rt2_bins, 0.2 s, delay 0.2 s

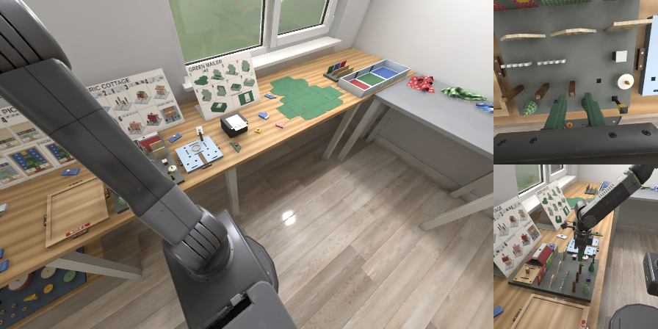R 496 102 116, 0 -1 -100, 1 -100 1, 28. Base. Camera -106 -39 706, 51 -33 -80, -54 -84 0

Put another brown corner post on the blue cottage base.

0 128 128 128 128 128 128 190 128 128 128
